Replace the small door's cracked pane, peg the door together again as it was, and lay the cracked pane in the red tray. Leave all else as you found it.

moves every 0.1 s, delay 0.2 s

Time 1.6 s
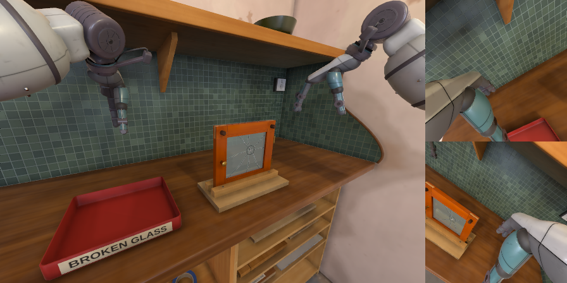C516 R592509389500600499445500584119t521486652i530630654m506630655e654536307 L428520372500600500554500416119t522514652i530370654m506370654e385509259 E467516

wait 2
R500501500 L500501500
Re500500500 Le499499499
hold
Re501499500 Le499496498
R500501500e501500500 Le499495498
Re501499500 Le499494498
Re501500500 Le498497498
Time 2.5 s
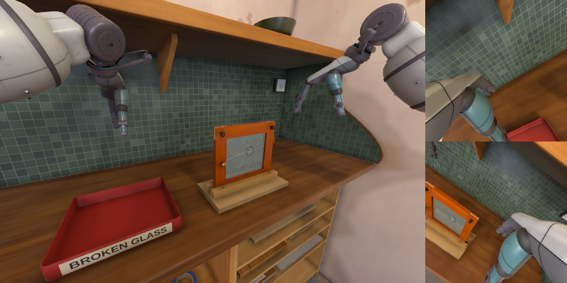C516 R592511389500600499445501584119t521486652i530630654m506630655e654538307 L427522372500600500554500416119t522514652i530370654m506370654e384510259 E467516

Re500500500 Le498494497
Re500500500 L500502501e498493498
Re500500500 L500501500e498492497
R500501500e500500500 Le498492497
Re500500500 Le498494498
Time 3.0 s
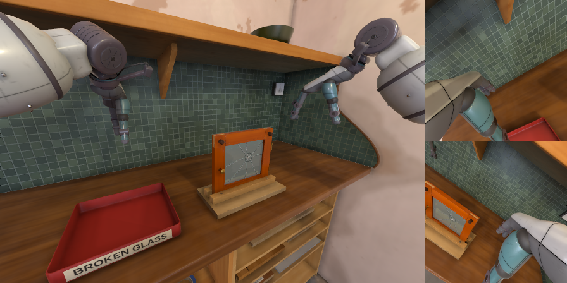C516 R591518390500600499445500584119t521486652i530630654m506630655e653544308 L426529374500600500554500416119t522514652i530370654m506370654e383514259 E467516

R500501501e499499499 Le499492498
Re499500500 Le498490497
Re498501500 Le498491497
Re498500499 L500502500e498491497
Re498499499 Le498488497
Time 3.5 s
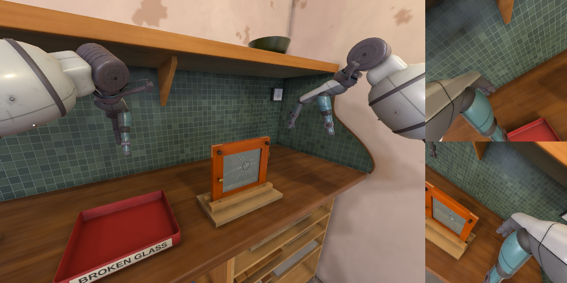C516 R590527392500600499445500584119t521486652i530630654m506630655e652554310 L425538376500600500554500416119t522514652i530370654m506370654e380519259 E467516

Re498500499 Le498488497
Re498500499 Le498491498
R500501500e498499498 Le499493498
Re497498498 L500500500e500490497
Re497499497 Le500488496
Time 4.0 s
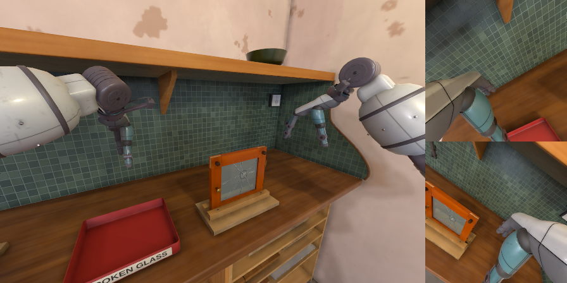C516 R588539395500600500445500584119t521486652i530630654m506630655e649565312 L424550378500600500554500416119t522514652i530370654m506370654e378524260 E467516

R500501500e497499497 Le500488496
Re497498497 Le501489497
Re497497496 Le501489497
Re496497496 Le502487496
Re496497495 L500501500e502486496
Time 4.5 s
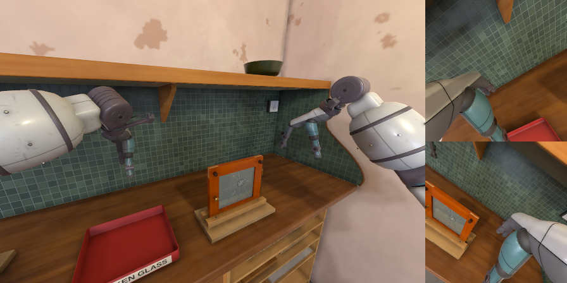C516 R587550397500600499445500584119t521486652i530630654m506630655e646576313 L422561381500600500554500416119t522514652i530370654m506370654e376530261 E467516

Re497496494 Le503487495
Re497495493 Le504486495
Re496494493 Le505484494
Re496494492 Le506483494
Re497493492 Le507484494
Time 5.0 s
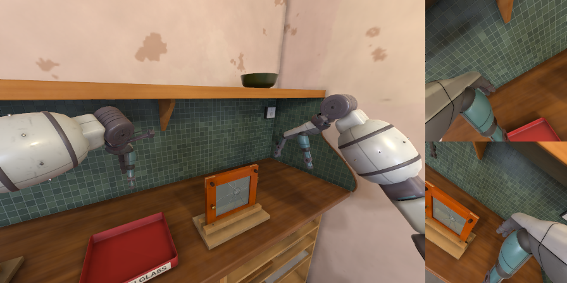C516 R583563402500600499445500584119t521486652i530630654m506630655e641588314 L419575385500600500554500416119t522514652i530370654m506370654e375536263 E467516

Re497493492 Le508484494
R501500500e497493492 L500500500e509484493
Re497493493 L500499500e509486494
Re498494494 Le508489494
R500500500e498495495 L500501499e507492495
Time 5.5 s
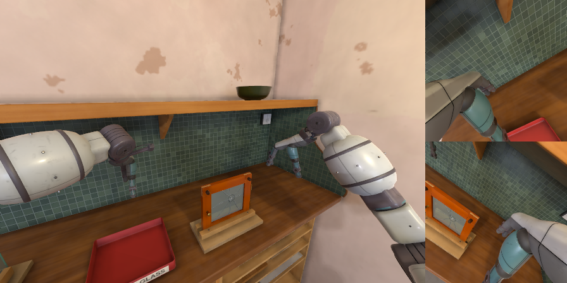C516 R579577410500600499445500584119t521486652i530630654m506630655e634598317 L414589393500600500554500416119t522514652i530370654m506370654e374541268 E467516

R500498500e499494496 L499497500e507491495
Re499495497 Le506492496
hold
Re499498498 L501499499e504496498
R500497500 L500496500e504495497
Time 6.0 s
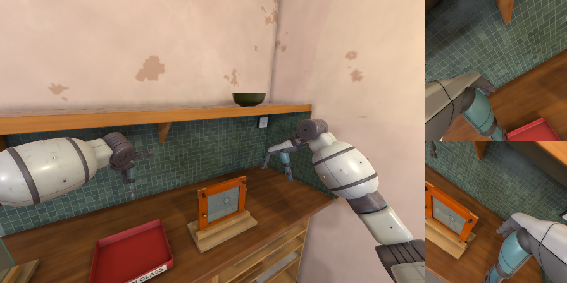C516 R574585417500600499445501584119t521486652i530630654m506630655e629603321 L409596400500600500554500416119t522514652i530370654m506370654e374544272 E467516

L500492501e503493498
R500500499
hold
hold
hold
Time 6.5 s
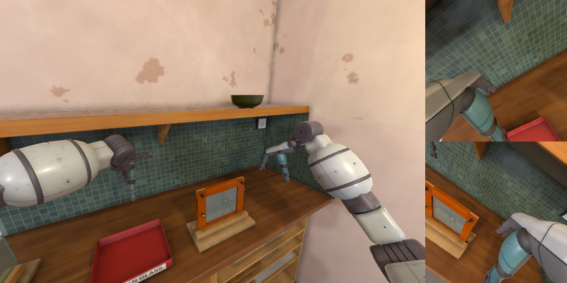C516 R573587418500600499445501584119t521486652i530630654m506630655e628604322 L409599401500600499554499416119t522514652i530370654m506370654e374545274 E467516

hold
B500499499
L500498500 B500496498
B501492495
B501487491
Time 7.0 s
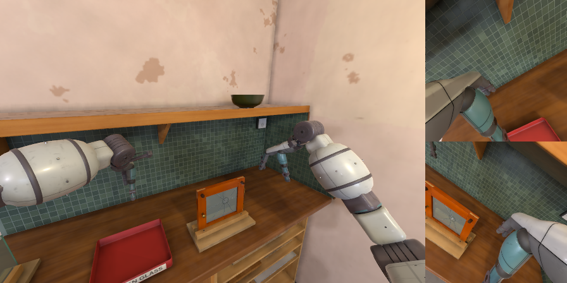C516 R573586418500600499445500584119t521486652i530630654m506630655e628604322 L409597401500600500554500416119t522514652i530370654m506370654e374544273 E467516

B502481488
B502477486
B502473483
B502470481
B503468479
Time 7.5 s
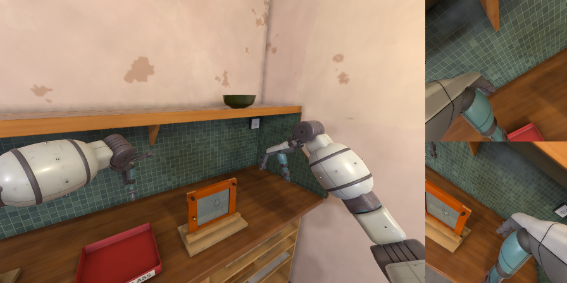C516 R573586418500600500445500584119t521486652i530630654m506630655e630604322 L409597401500600500554500416119t522514652i530370654m506370654e376544275 E467516

B503466478
B503464477
B503462476
B503462476
R501500500 B503462476
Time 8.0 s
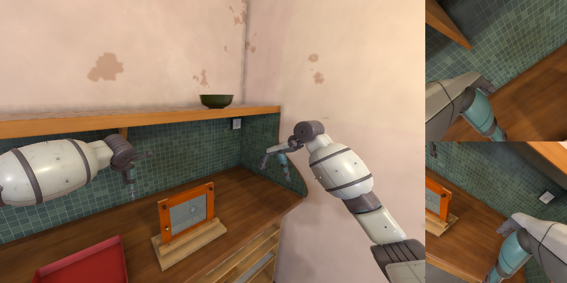C516 R573586418500600500445500584119t521486652i530630654m506630655e628604322 L409597401500600500554500416119t522514652i530370654m506370654e374544273 E467516

B503463477
B503465477
B503467479
B503470481
B502473483
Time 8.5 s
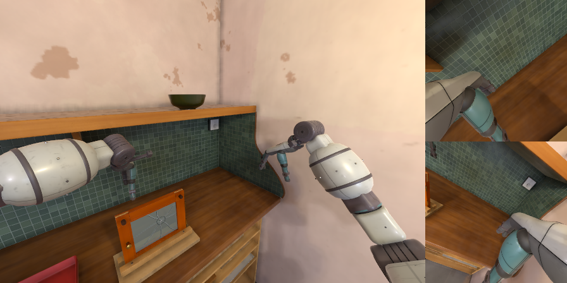C516 R573586418500600500445500584119t521486652i530630654m506630655e630604322 L409597401500600500554500416119t522514652i530370654m506370654e375544275 E467516

B502477485
B502480487
B501485490
B501490493
B501495497
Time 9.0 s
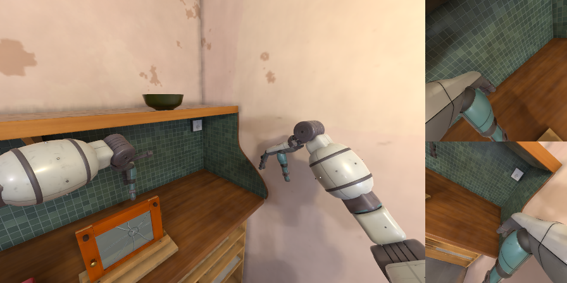C516 R573586418500600499445500584119t521486652i530630654m506630655e627604322 L408597401500600500554500416119t522514652i530370654m506370654e373544273 E467516

hold
hold
hold
hold
hold
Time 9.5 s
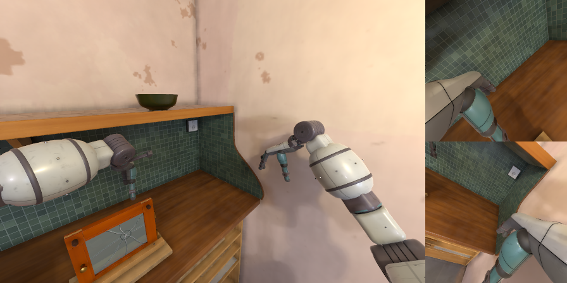C516 R573586418500600499445500584119t521486652i530630654m506630655e628604322 L409597401500600500554500416119t522514652i530370654m506370654e374544273 E467516

hold
hold
hold
hold
E508504
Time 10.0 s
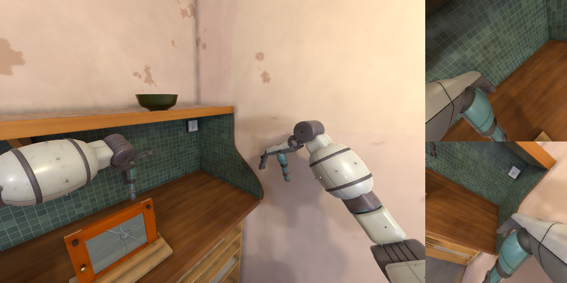C516 R573586418500600500445500584119t521486652i530630654m506630655e628604322 L409597401500600500554500416119t522514652i530370654m506370654e374544273 E467516

E530515
E562531
E596548
E623561
E636568
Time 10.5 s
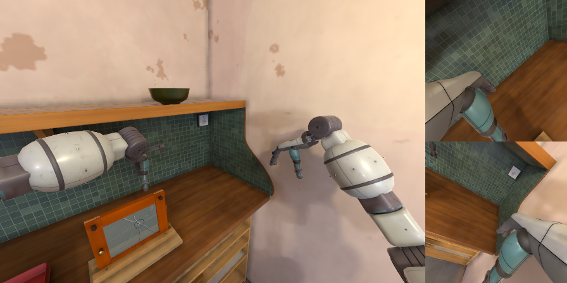C519 R593585410500600500454500589119t521486652i530630654m506630655e637603309 L427596410500600500545500411119t522514652i530370654m506370654e379543286 E473519

E634567
E617558
E587543
hold
hold
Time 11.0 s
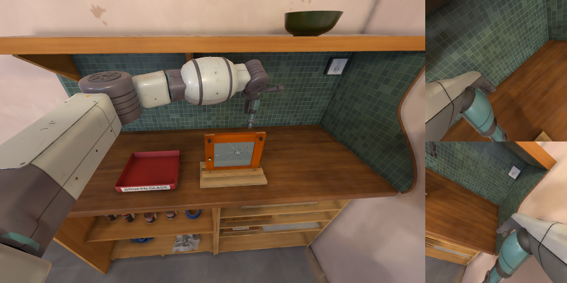C538 R688577316500600500519500598119t521486652i530630654m506630655e660595209 L558588419500600500480500402119t522514652i530370654m506370654e444535351 E512538

hold
hold
hold
hold
hold
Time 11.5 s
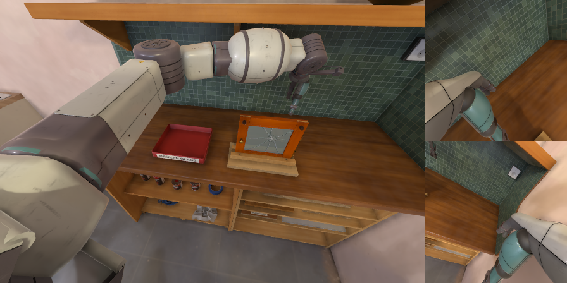C543 R700575283500600500536500593119t521486652i530630654m506630655e654593183 L590586407500600500463500407119t522514652i530370654m506370654e466533360 E522543

R497500503t500502501i500498501m500498500 L500496500t500498501i500502501m500502500
R493500506t500505501i500494501m500494500 L500491500500499499500t500495501i500506501m500506500
R487500510500500501500t500508501i500492501m500491500 L499484500499498497500t500492501i500508501m500509500
R480500515501499502500t500510501i500491500m500490500 L496479499499497496500t500490501i500509500m500510500
R473499521501499503500t500510500i500491500m500490500 L490476496499496496500t500490500i500509500m500510500
R468499525501499503500t500511500i500490500m500489500 L484475493499495495500t499490500i500510500m500511500e480489501
R465499528501499503500t500510500i500490500m500489500 L477479490499494494500t499490500i500510500m500511500
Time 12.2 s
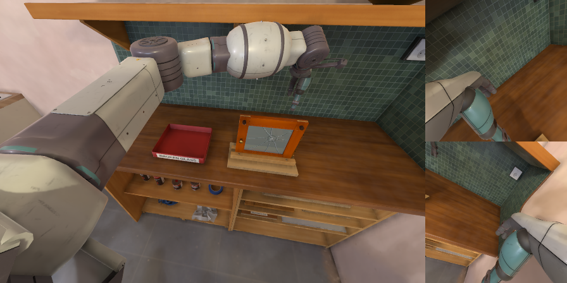C543 R695575287498600500536500593105t522495653i530620655m506621654e654593184 L590580407504600499466501406104t522505653i530380655m506379654e464531361 E522543

R463499530501499503500t500511500i500490500m500489500 L470485487498494494500t500489500i500510500m500511500
R462499530501499503500t500511500i500490500m500490500 L462494483498494494500t500489500i500510500m500511500
R462499530502499503500t500510500i500490500m500490500e500506523 L458497481498494494500t500490500i500511500m500510500e451503500
R462499530502499504500t500503500i500496500m500495500e499507526 L456499480498495494500t500493500i500504500m500505500e450503497
R463499530501499504500t500502500i500496500m500496500e499506527 L456500479498495494500t500498500i500504500m500504500e450505495
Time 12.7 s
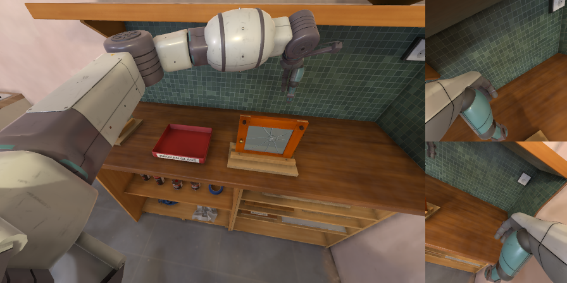C543 R676575302493600501534501594071t522512653i530603655m506604654e655593193 L577570401514599499476502403071t521488653i530396655m506397654e447529361 E522543

R464498529501499503500t500502500e498505528 L456500479498494494500t500498500m500502500e451506493
R464500529501499503500t500499500i500499500m500499500 L456502479497494495500t500495499i500506499m500503499e452507491
R463500530502498503500t500507499i500495499m500497499 L458501479497495495500t500500499i500501500m499500500e454507489
R463499530502498503500t500501500i500499500m500499500 L460501481498495495500t501500500i500499500e457506488
R463499530501499504500t500504500i500498500m500499500 L466501484498496496500t500501500m500499500
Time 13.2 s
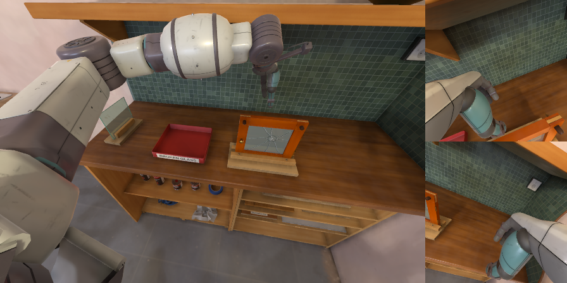C543 R655574318487599503533501595059t522518653i530597655m506597655e654596208 L554570389526596499487502401055t521480653i530405655m506404654e420531358 E522543

R463500530501499504500t500499500i500502500m500501500 L473501487498497497500
R463499530502499503500m500501500e496498526 L482500492499498498500
R464500529501499503500e500492521 L490501495499499499500
R464499529501499503500e496496526 L496500497
R464500530502499504500 L499501499
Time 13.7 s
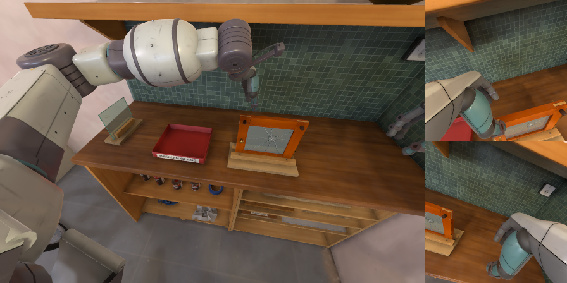C543 R635573334481598505530501595055t522520653i530596654m506596654e652598224 L538570381534594499494501400056t521480653i530404655m506404654e403534352 E522543

R463500530502499504500
R463500530501499503500
R463499530501499503500
R463498530502499503500
R463499529502499503500
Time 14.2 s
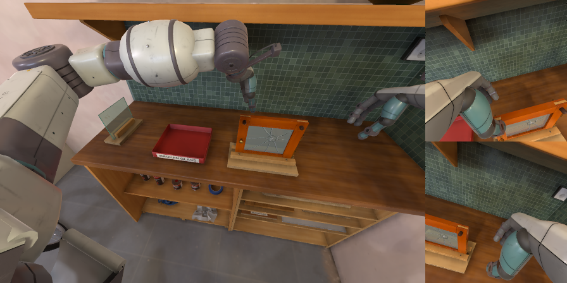C543 R612573351475597506528501596056t522520653i530596654m506596654e644598245 L537570380534594498494500400056t521480653i530404655m506404654e401534351 E522543

R463500529502499503500
R465500529502499503500
R467500527501499503500
R471499522501499502500
R477499518501500502500
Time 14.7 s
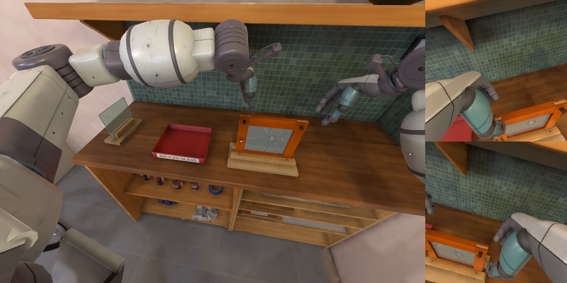C543 R592572367470595508526501597056t522520653i530596654m506596654e634600262 L537570381534594498494500400056t521480653i530404655m506404654e401534351 E522543

R485500512
R491500507501500501500
R496500503
hold
hold
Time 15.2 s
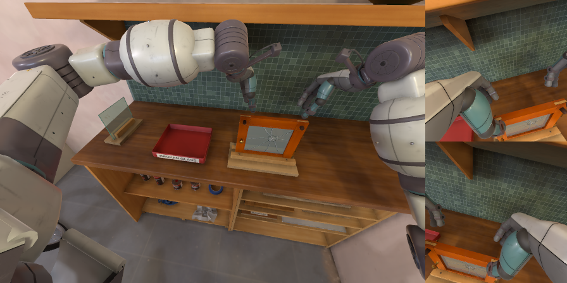C543 R583572374467594508526500597056t522520653i530596654m506596654e630600268 L537570381534594498494500400056t521480653i530404655m506404654e401534351 E522543

R501502500 L500502500
R501505500 L500505501
R501509500 L501510502
R501513500 L502514502
R501516500 L502517501
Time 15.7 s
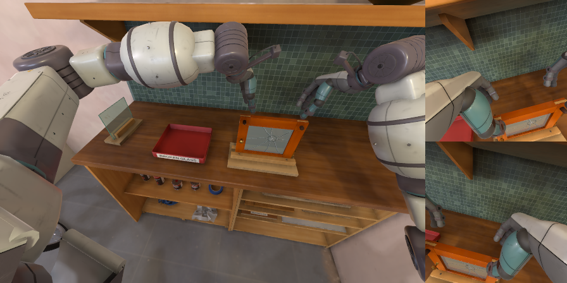C543 R583573375467594509526500597056t522520653i530596654m506596654e630600268 L537572381534594498494500400056t521480653i530404655m506404654e401535351 E522543

R501517500 L501517501
R500517500 L500517501
R500517500 L500518500499500500500e499506499
R500517500 L500517500e499505500
R500513500 L500515500e499505500
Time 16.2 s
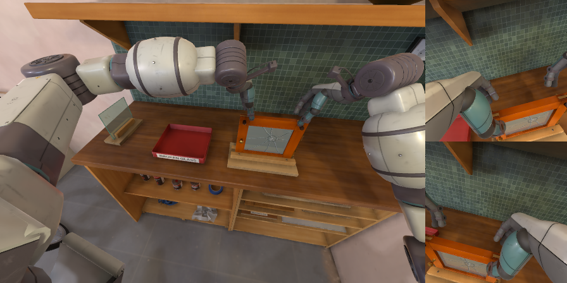C543 R583582375467594509526500597056t522520653i530596654m506596654e629605264 L537581381534594498494500400056t521480653i530404655m506404654e401540352 E522543

R499513499 L500513500
R500505500 L500506500
R500502500
L499502500
hold
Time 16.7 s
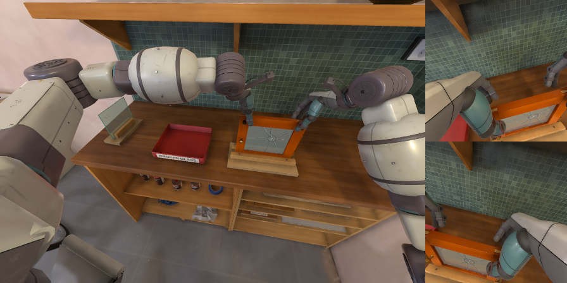C543 R583587374467594509526500597056t522520653i530596654m506596654e629608261 L537587381534594497494499400056t521480653i530404655m506404654e401542351 E522543

L500500500
Lt501493501m500510501
Lt502482501m499513503
Lm500520497
Lm501523492
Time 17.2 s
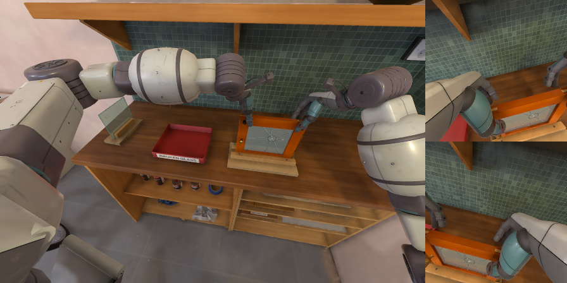C543 R583588374467594509526500597056t522520653i530596654m506596654e629609260 L537587381534594497494499400049t522476653i530404655m506409655e401542351 E522543

Lt500495499m501525489
Lt501491498m501524489
Lt501486496m501523487
Lt501482495m502522486
Lt502480494m502521487
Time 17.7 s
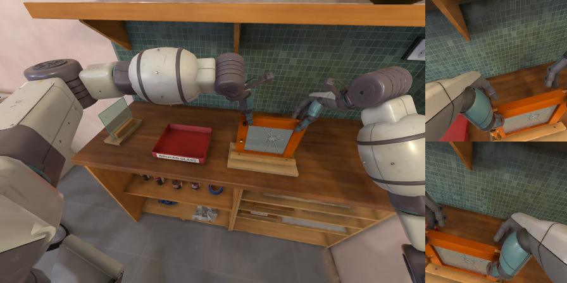C543 R583588374467594509526500597056t522520653i530596654m506596654e629609260 L537587381534594497494499400029t523465654i530404655m505428650e401542351 E522543

Lt502477493m503520489
Lt502474492m503519491
Lt502471491m500518492
Lt501468490m497518493
Lt500465489
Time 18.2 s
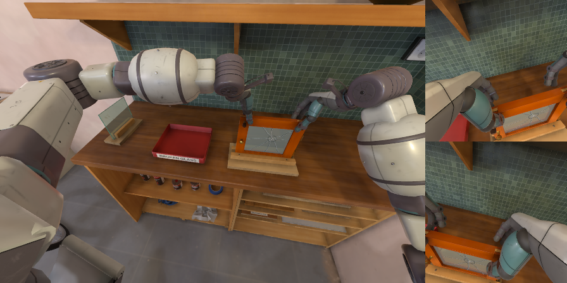C543 R583588374467594509526500597056t522520653i530596654m506596654e629609260 L537587381534594497493499400028t524465654i530404655m511430649e401542351 E522543

Lt502464488
Rt502517500m500484501 Lt503463487m502520490
Rt502518500m500480497 Lt502464488m502521489
Rm500479495
Rm500477491
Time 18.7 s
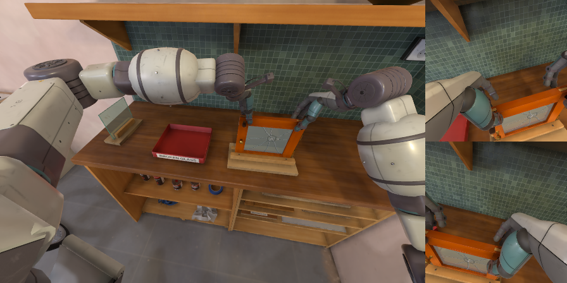C543 R583588374467594509526500597043t523528653i530596654m506589655e629609261 L538586381534594497493500400026t520463654i530404655m503429651e401542352 E522543

Rt500509500m501476489
Rt501513499m501477488
Rt501519496m502478488
Rt501523494
Rt499522493
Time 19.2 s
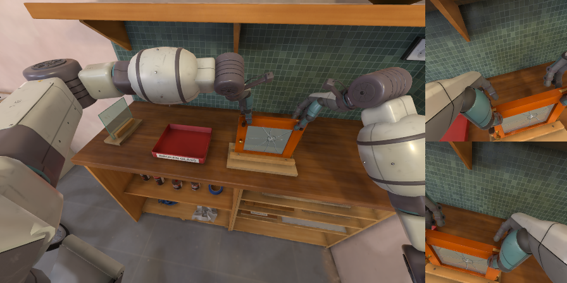C543 R584588374467594508526501597031t525534655i530596654m504574650e628609260 L537586381534594497493500400026t520463654i530404655m504428651e400542351 E522543

Rt497521493
Rt496520493
Rt495520493
Rt495521493
R498497500t498510497m502491496 Lt499499499m502512495
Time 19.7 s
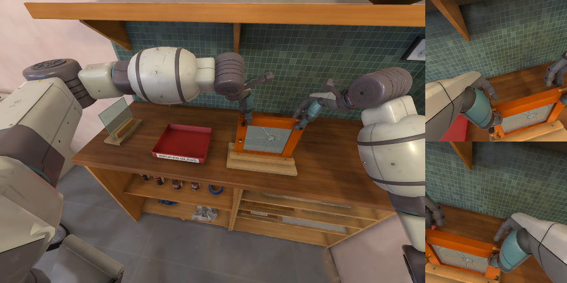C543 R584588374467594509526500597028t524536654i530596654m504574650e629609260 L537586381534594497493500400026t519462654i530404655m504428652e400542351 E522543

R498496500t501500500m500499500 Lt500501500m500501500
R498495500500499500500t501499500i500501500m500499500 L501500500i500499500m500499500
R498494500m500500499 L501498499
R498492500t500499500i500502500m500500499 L500494499t501499500i500498500m500499500
R498489500i500502500m500500499 L499490500i500498500m500499500
R498484500t500495500i500505500m500504500 L499484500t501504499i500495500m500495500
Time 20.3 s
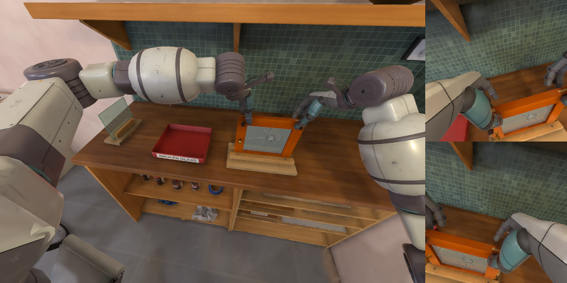C543 R583587374467594508525500597032t525534654i530597654m504576651e629608261 L537586381534594497494499400030t519465655i530403655m504426652e401542351 E522543

R499476500t498489500i500508500m500513501 L499479500t501510499i500492500m500485501
R499475500t498486499i500510500m502517503 L499477500t502514499i500490500m501483502
R500476500t498490499i500506500 L500477500t501512499i500490500m501485501e501487500
R501480500i500502500 L501480500i500494500m501492501e501488500
R501486500t499499500i500498500m501502501 L501486500t500502500i500499500e501492500
